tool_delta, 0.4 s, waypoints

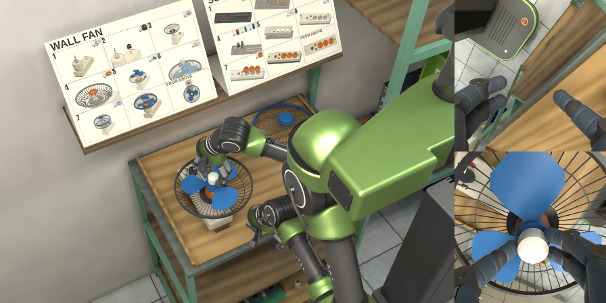R -61 1280 974, -1 100 1, 89 1 -45, 27, tips 0 -21 146, 12 24 147, -12 24 147. L 104 1356 811, 19 98 11, -85 11 51, 51, tips 0 35 146, 12 -34 147, -12 -34 146. Base. Camera 2354, -1 77 64, 100 1 0

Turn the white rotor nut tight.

R502502500500500500482t500512495i500489496m500488496 L500500500500500500501t500500500i500500500m500500500 B500500500
